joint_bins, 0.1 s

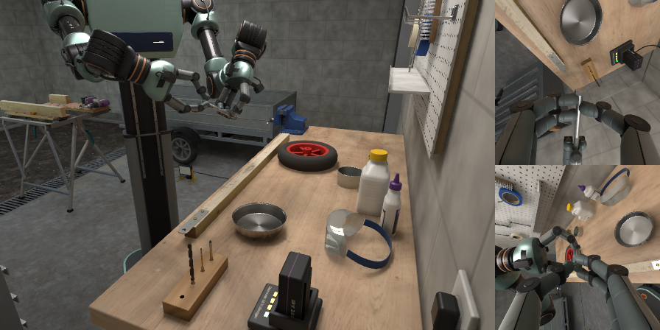R joints 56 -12 45 53 -93 86, 643 83 1233, -8 86 -50, 32 -46 -83, 1, tips 0 -13 145, 12 5 146, -12 5 145. L joints 33 2 94 28 -99 -158, 637 152 1186, 40 -43 -81, 91 27 30, 0, tips 0 11 129, 12 -6 130, -12 -7 130. Torso joints 918. Camera 1409 -112 1390, -86 35 -38, 38 93 0

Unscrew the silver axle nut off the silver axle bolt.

128 128 128 128 129 84 0 128 128 128 128 128 128 128 128 128 128 128 128 128 128 128 1 128 128 128 128 128 128 128 128 128 128
